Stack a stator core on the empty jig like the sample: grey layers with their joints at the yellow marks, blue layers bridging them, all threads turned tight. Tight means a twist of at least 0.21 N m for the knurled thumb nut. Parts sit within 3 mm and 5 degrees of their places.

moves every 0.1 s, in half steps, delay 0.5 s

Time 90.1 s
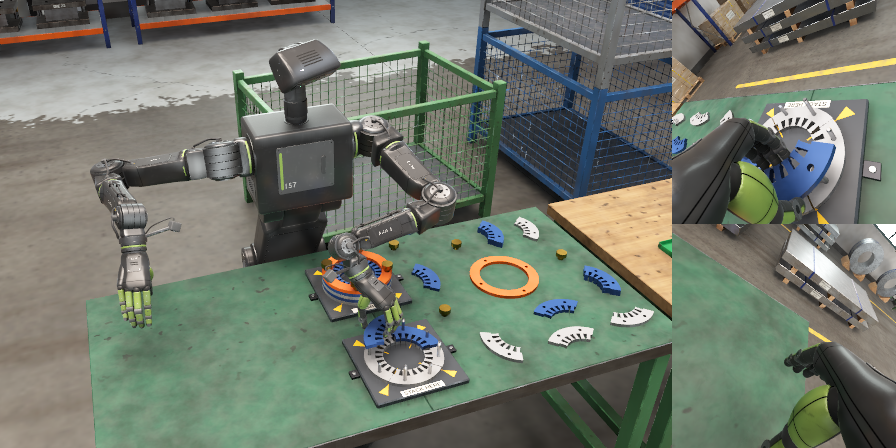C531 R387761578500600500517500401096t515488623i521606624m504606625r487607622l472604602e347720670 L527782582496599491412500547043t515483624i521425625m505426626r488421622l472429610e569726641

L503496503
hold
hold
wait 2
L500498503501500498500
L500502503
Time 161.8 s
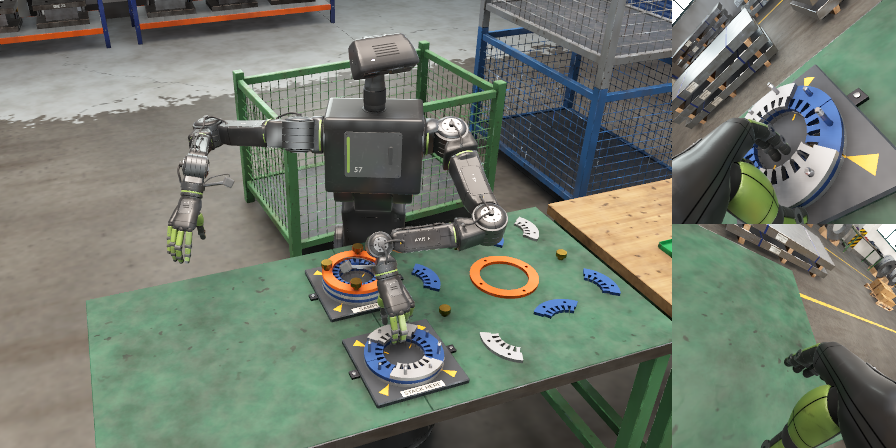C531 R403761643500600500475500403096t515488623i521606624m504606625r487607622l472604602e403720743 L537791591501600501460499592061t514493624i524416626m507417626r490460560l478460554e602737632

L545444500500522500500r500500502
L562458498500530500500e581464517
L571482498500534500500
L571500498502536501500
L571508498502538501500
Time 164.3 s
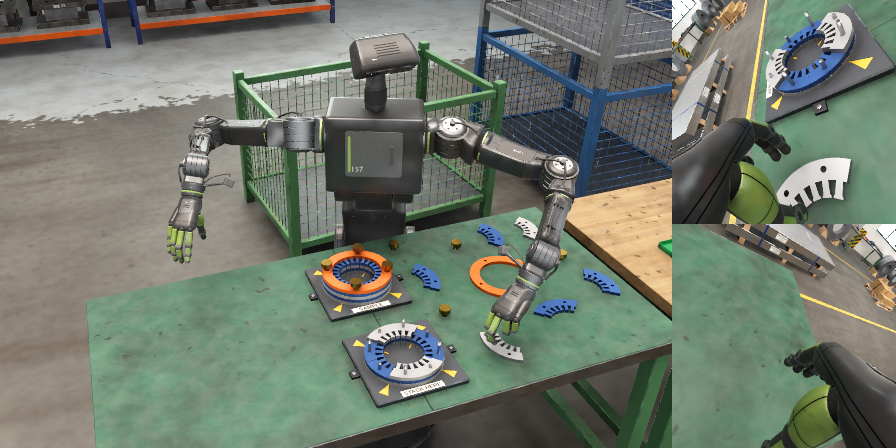C531 R403761643500600500475500403096t515488623i521606624m504606625r487607622l472604602e403720743 L607791587499600500577501564059t515490624i524416626m507417626r490460566l479461559e653721667

L497526500503496503500
L497536503505494504500
L497532503502496501500
L499524502
L499514502
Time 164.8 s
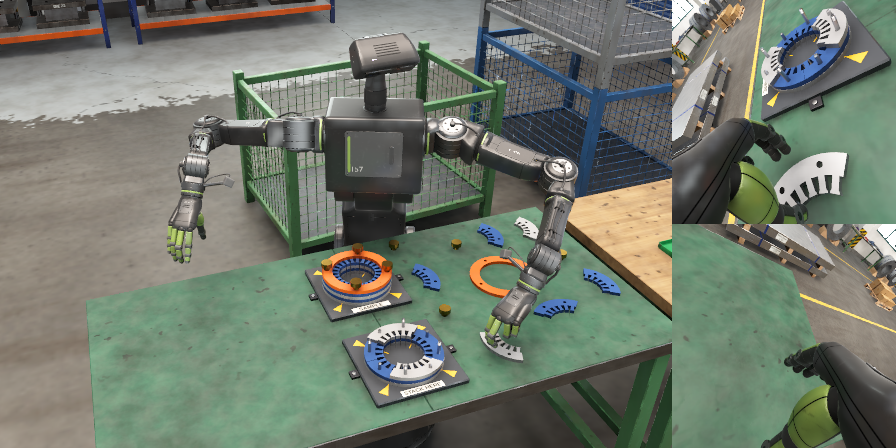C531 R403761643500600500475500403096t515488623i521606624m504606625r487607622l472604602e403720743 L607792587499600500577501563059t515490624i524416626m507417626r490460566l479461559e653721666

L499506502
L500506503
hold
Lt501493500i500505500m500506500
Lt500488500i500511500m500512500
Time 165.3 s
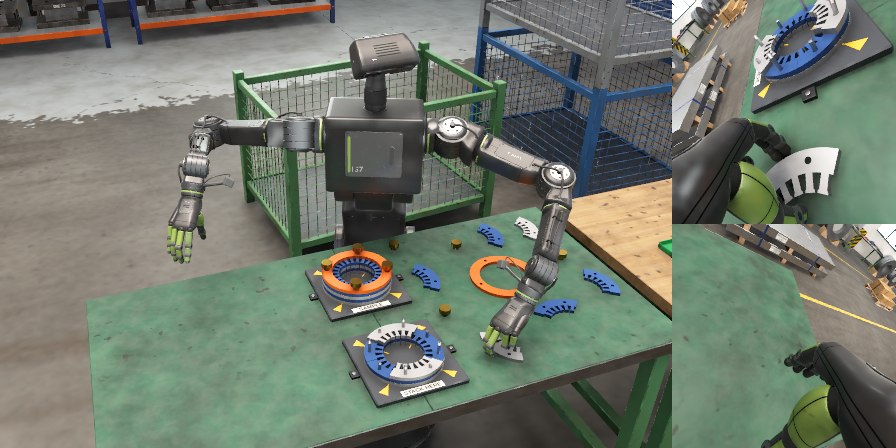C531 R403761643500600500475500403096t515488623i521606624m504606625r487607622l472604602e403720743 L607800587497600501575501566059t515491624i524416626m507417625r490460566l479461559e652724665

Li500511500m500512500
Lt500488500i500513500m500505500
Lt501500500i500502500m500501500
Lt501491499i499504499m500505499r500500499l500500499
Lt502482497i499508498m499509497r500500497l500500497
Lt502475495i499511497m499511496l501500497
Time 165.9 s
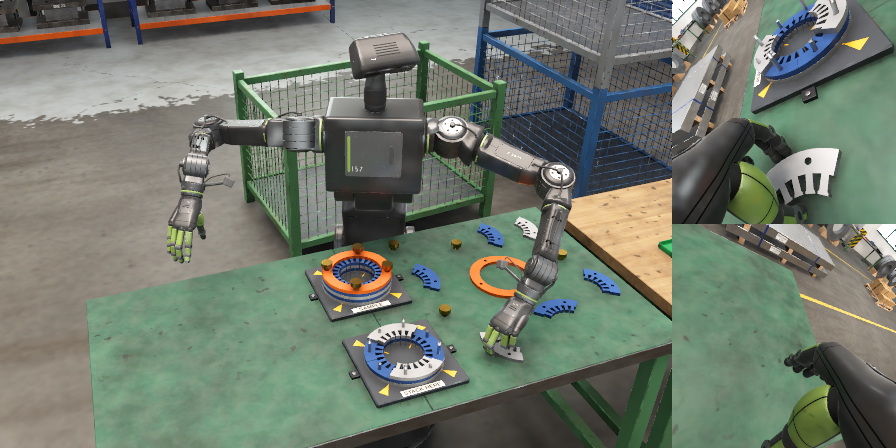C531 R403761643500600499475500403096t515488623i521606624m504606625r487607622l472604602e403720743 L607800587497600501575501566051t515488624i524421626m507423626r490460566l479461559e652724665

L502504501r500500497
L502494501t502475495i499513497m500512497r500500497l501499498
L500476503l501499498
L496446499m500512496r500500497l500500498
L489422498l500500498e510466506
L468414494499504502500r500499497l500500498
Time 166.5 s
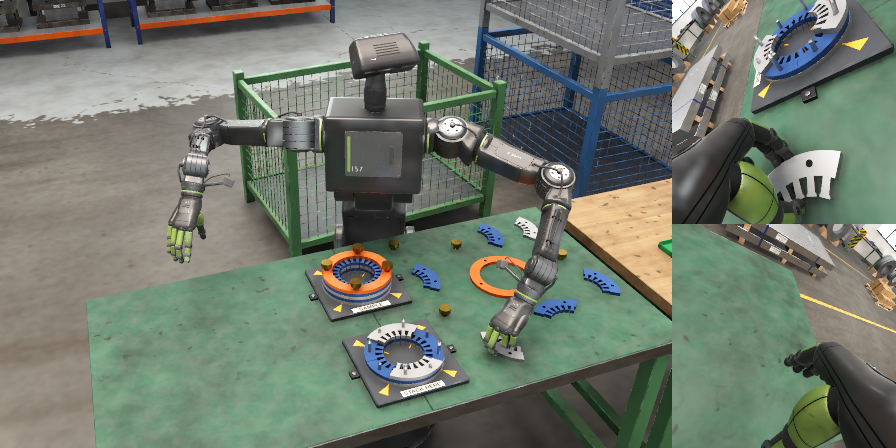C531 R403761643500600499475500403096t515488623i521606624m504606625r487607622l472604602e403720743 L607800587498600501575501566042t515484624i524428626m506427625r490460563l479461556e652724665

L444420488500508500500
L421444482500510500500l500499498
L403470477500512500500r500499499
L396484476498514499500
L396488476497514500500e449500437
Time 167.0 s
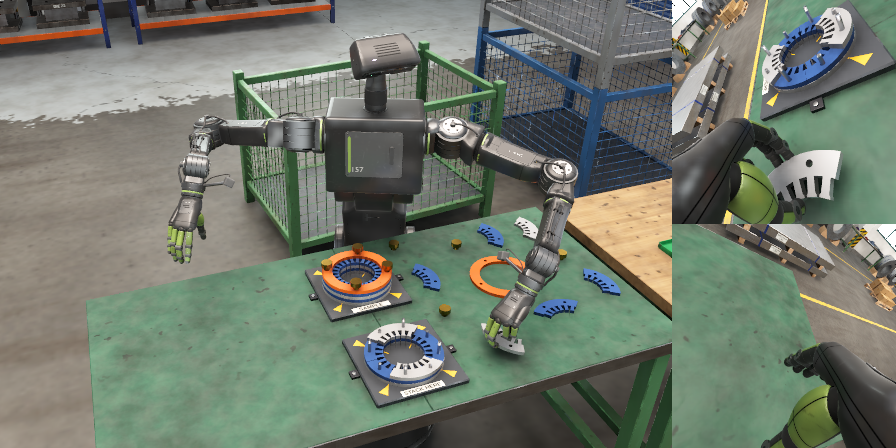C531 R403761643500600500475500403096t515488623i521606624m504606625r487607622l472604602e403720743 L605788587497600501576501565041t515484625i524428625m507428625r490460559l479460553e653719666

L395490478497514500500r499499499l500499500
L395492478498514499500
L396492479498514499500
L398490478498514499500
L398490478497514500500e420502449
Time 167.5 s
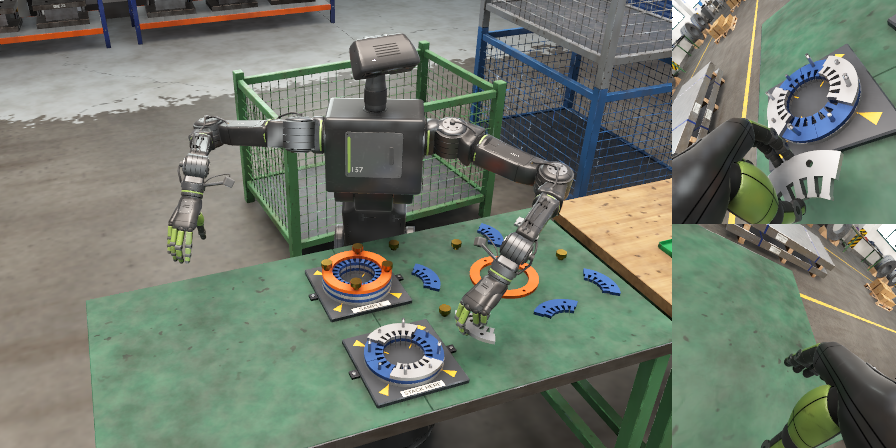C531 R403761643500600500475500403096t515488623i521606624m504606625r487607622l472604602e403720743 L581778581498600501583501556041t515484625i524428625m507428625r490459557l479459551e643719651

L398492478497514500500e414498452
L402492479498514499500e409502458
L408492481498512499500e411500465
L432500486499510502500
L461508493
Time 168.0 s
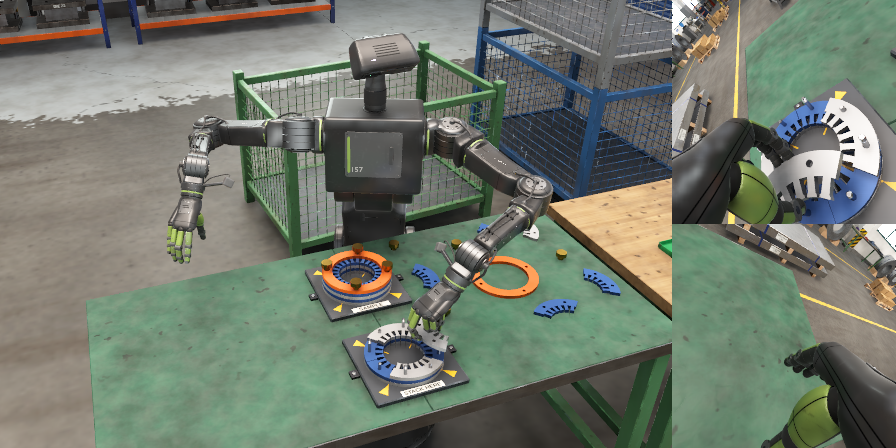C531 R403761643500600500475500403096t515488623i521606624m504606625r487607622l472604602e403720743 L551777574499600501590501544041t515484625i524428625m507428625r490458556l478458551e623720635

L486504498499502502500
hold
hold
hold
L497504503501498498500
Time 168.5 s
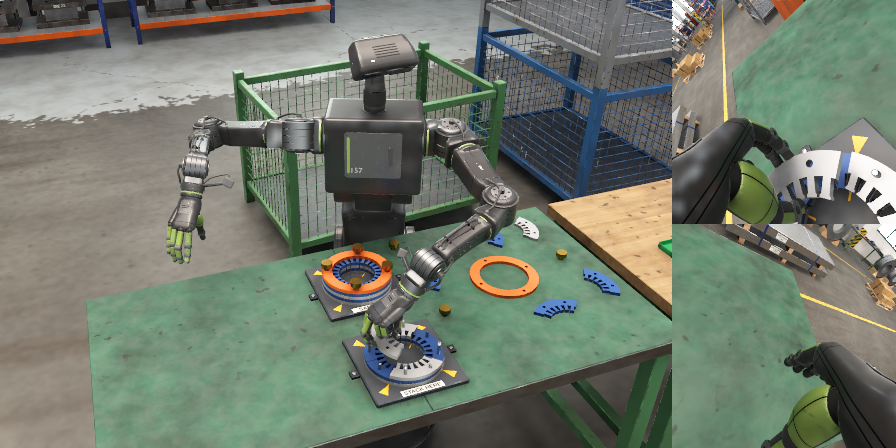C531 R403761643500600500475500403096t515488623i521606624m504606625r487607622l472604602e403721743 L528778569499600501594501534041t515484625i524428625m507428625r490458556l478458551e603721628

L493512505501496498500
L496510505
hold
hold
hold
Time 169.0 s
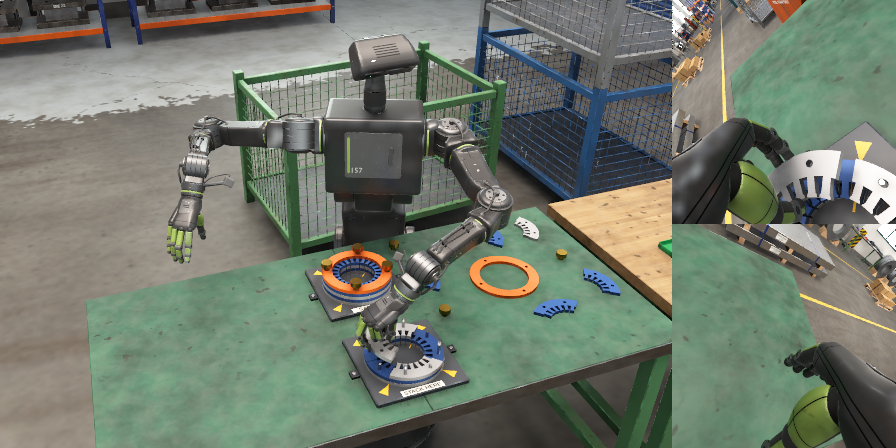C531 R403761643500600500475500403096t515488623i521606624m504606625r487607622l472604602e403720743 L526778568498600500594502533041t515484625i524428625m507428625r490458556l478458551e602722627

hold
L502498501
L502502501
L502504504
L502504504
L503506503
